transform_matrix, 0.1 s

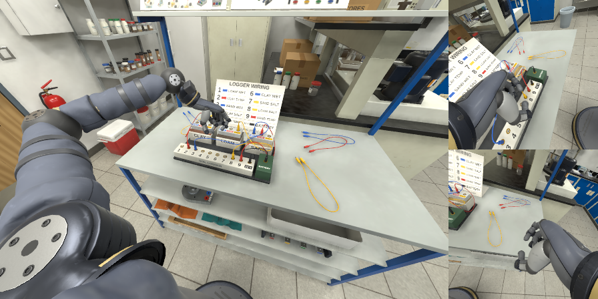R 501 -299 300, 0 35 -94, 100 0 0, 15, tips 17 26 106, 17 68 108, 6 44 74, -9 40 66, -22 39 60. L 499 298 243, -17 -30 -94, -86 51 0, 14, tips 17 -27 107, 17 -68 108, 6 -43 74, -10 -41 66, -21 -39 60. Base. Head 31 42. Camera 122 42 570, 64 38 -67, 52 -86 0
right matrix: -0.003 1.000 -0.003 0.501 0.938 0.004 0.347 -0.299 0.347 -0.002 -0.938 0.300; gripper: 0.015; thumb: 0.017 0.026 0.106; index: 0.017 0.068 0.108; middle: 0.006 0.044 0.074; ring: -0.009 0.040 0.066; little: -0.022 0.039 0.060
left matrix: -0.478 -0.861 -0.171 0.499 -0.808 0.508 -0.297 0.298 0.343 -0.004 -0.939 0.243; gripper: 0.014; thumb: 0.017 -0.027 0.107; index: 0.017 -0.068 0.108; middle: 0.006 -0.043 0.074; ring: -0.010 -0.041 0.066; little: -0.021 -0.039 0.060
base: 0.000 0.000 0.000
head: 0.542 0.734

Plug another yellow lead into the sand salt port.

right matrix: -0.003 1.000 -0.003 0.501 0.938 0.004 0.346 -0.299 0.346 -0.002 -0.938 0.300; thumb: 0.017 0.026 0.107; index: 0.018 0.068 0.108; middle: 0.007 0.044 0.074; ring: -0.009 0.041 0.065; little: -0.021 0.039 0.060
left matrix: -0.478 -0.862 -0.170 0.498 -0.808 0.507 -0.299 0.300 0.344 -0.005 -0.939 0.243; thumb: 0.018 -0.027 0.107
base: 0.000 0.000 0.103
